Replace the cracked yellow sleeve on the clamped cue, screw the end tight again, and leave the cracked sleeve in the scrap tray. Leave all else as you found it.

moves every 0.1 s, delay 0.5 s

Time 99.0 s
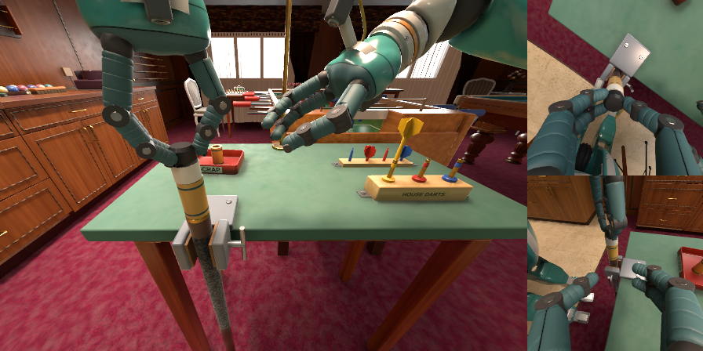C530 R509514307421557478473500596047t500467645i512532646m488532646e613499277 L479515298499600498593501536018t500518644i512483645m488483646e409462278 E492530

L499498501500554499500
L499498501500554498500
L499497501500554498500
L499497501500554499500
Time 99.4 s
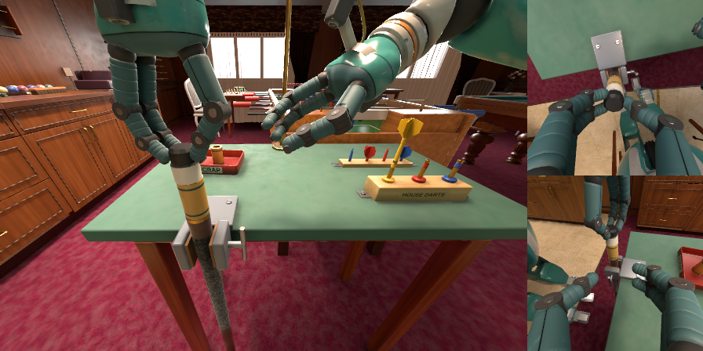C530 R509514307421557478473500596047t500467645i512532646m488532646e613499277 L479516298499600497590500457018t500518644i512483645m488483646e409463278 E492530

L500498502500554499500
L500498502500554499500
L500497502500554499500
L501497502500554499500
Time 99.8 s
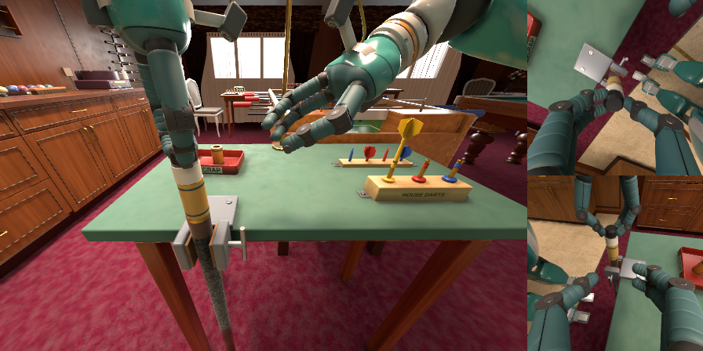C529 R511517308421557477472500596047t500467645i512532646m488532646e616502279 L481519299500600498530498405018t500518644i512483645m488483646e411467280 E492530

L501497501500554499500
L501497501500551499500
L501497501500532500500
L501497501500511500500
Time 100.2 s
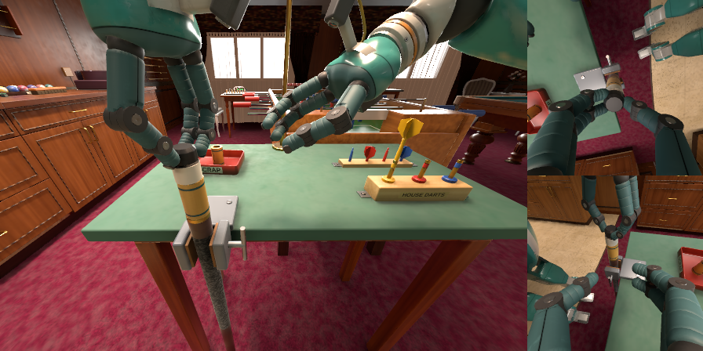C529 R511517308421557477472500596047t500467645i512532646m488532646e616502279 L480519299499600498443498418018t500518645i512483645m488483646e411468280 E492530

hold
L501497501500500500500
hold
Lt500476488i500517493m500518492
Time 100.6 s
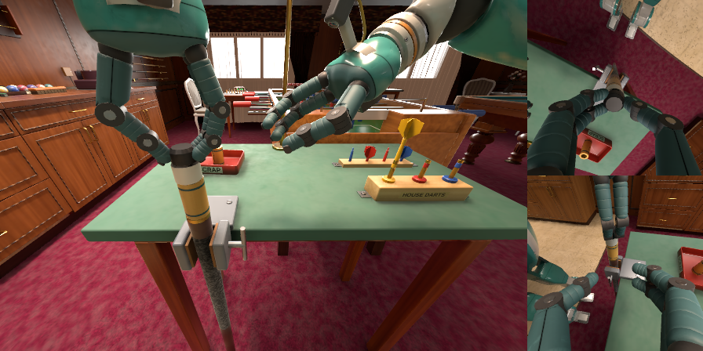C529 R511517308421557477472500596047t500467645i512532646m488532646e616502279 L480519299499600498407498462018t500518645i512483645m488483646e411469279 E492530

L501498501t500491497i500506498m500506498
L501498501500499500500t500501500i500499500m500499500
L501499500500498500500t500502500i500498500m500498500
L501499500500497500500t500503500i500497500m500497500
L501499500500491500500t500503500i500496500m500496500
L500500500500482500500t500506500i500493501m500493501
L500500500500467501500t500506500m500493501
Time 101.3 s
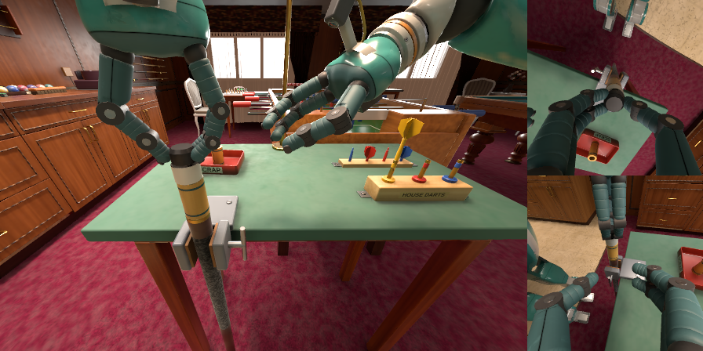C529 R511517308421557477472500596047t500467645i512532646m488532646e616502279 L480519299499600497407498464019t500519645i512483645m488483646e411469279 E492530

L500500500500453501500t500504500i500495501
L500500500500447501500e499495500
L499500500500446501500
L500500500500446501500i500499500
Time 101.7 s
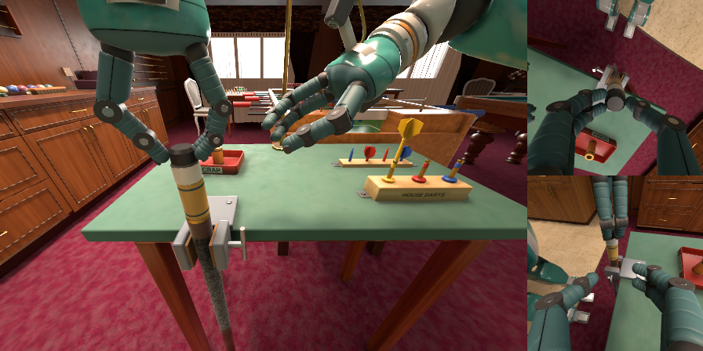C529 R511517308421557477472500596047t500467645i512532646m488532646e616502279 L481518299500600497411499454027t500524645i512479646m488479646e411468280 E492530

L500500500500446501500
L500500500500445501500
L500500500500445501500
L500500500500446501500
